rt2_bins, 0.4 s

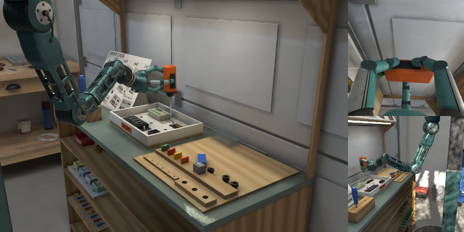R 634 167 1058, 98 -21 -2, -8 -45 89, 44, tips 0 -26 149, 20 12 149, -36 21 153. Base. Camera -148 -1057 1389, 52 79 -32, 83 -56 -1

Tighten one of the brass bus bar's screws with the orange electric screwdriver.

0 129 115 128 128 129 105 207 128 134 125 120 123 123 137 123 123 128 128 128
